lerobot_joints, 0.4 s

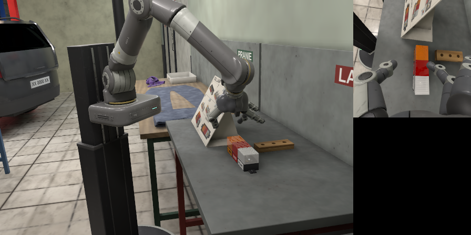R joints 19 37 22 99 -6 84 -78, 522 115 172, -37 49 -79, 72 69 9, 76, tips 0 -51 175, 30 123 158, 0 49 178, -30 124 158. Torso joints 835. Base. Camera 1048 -925 533, -58 77 -28, 81 58 -6
{"j1.pos": 18.7, "j2.pos": 37.2, "j3.pos": 22.0, "j4.pos": 98.7, "j5.pos": -6.3, "j6.pos": 83.7, "j7.pos": -77.5, "grip.pos": 50, "thumb_x.pos": 0.0, "thumb_y.pos": -50.8, "thumb_z.pos": 175.2, "index_x.pos": 30.3, "index_y.pos": 123.4, "index_z.pos": 158.3, "middle_x.pos": 0.0, "middle_y.pos": 48.7, "middle_z.pos": 177.8, "ring_x.pos": -30.3, "ring_y.pos": 124.0, "ring_z.pos": 157.7, "t1.pos": 835.4, "forward.pos": 0.0, "left.pos": 0.0, "turn_left.pos": 0.0}

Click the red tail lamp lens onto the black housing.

{"j1.pos": 19.6, "j2.pos": 35.5, "j3.pos": 22.3, "j4.pos": 99.6, "j5.pos": -7.0, "j6.pos": 85.7, "j7.pos": -78.4, "grip.pos": 50, "thumb_x.pos": 0.0, "thumb_y.pos": -51.2, "thumb_z.pos": 175.2, "index_x.pos": 30.3, "index_y.pos": 125.8, "index_z.pos": 155.8, "middle_x.pos": 0.0, "middle_y.pos": 48.6, "middle_z.pos": 177.8, "ring_x.pos": -30.3, "ring_y.pos": 126.3, "ring_z.pos": 156.2, "t1.pos": 835.3, "forward.pos": 0.0, "left.pos": 0.0, "turn_left.pos": 0.0}
